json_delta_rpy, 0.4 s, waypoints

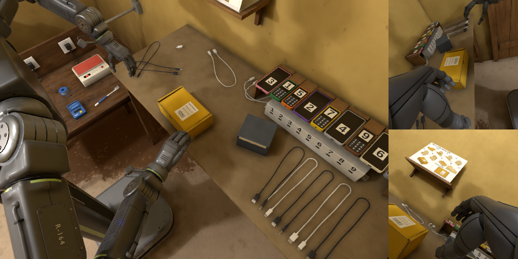R 345 -248 1019, 66 32 -68, 69 11 72, 60, tips 13 3 105, 18 76 106, 3 75 106, -11 76 102, -23 77 91. L 372 135 1047, -21 -5 -98, -53 85 7, 60, tips 13 -3 105, 18 -76 105, 4 -76 106, -10 -76 102, -23 -77 91. Base. Camera 193 -600 1668, 29 46 -84, 76 -64 -9

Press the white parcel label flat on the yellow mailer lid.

{"done": true}
